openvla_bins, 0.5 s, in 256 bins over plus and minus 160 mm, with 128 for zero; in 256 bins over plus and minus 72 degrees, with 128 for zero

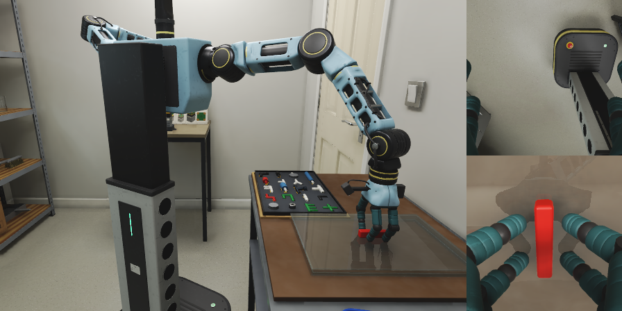R 345 186 718, -1 96 29, 0 -29 96, 27, tips 19 -21 131, 19 22 131, -19 22 131, -19 -22 131. L -333 -296 1456, -1 96 28, 87 15 -47, 112, tips 19 66 131, 19 -66 131, -19 -66 131, -19 66 131. Base. Camera 430, 1 -96 -29

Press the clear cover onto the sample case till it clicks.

127 128 128 128 128 128 42 128 132 129 128 124 128 128 124 128 128 133 128 128 128 128 128 128 128 255 128 128 128 128 128 128 128 128 128 128 128 128 128 128 128
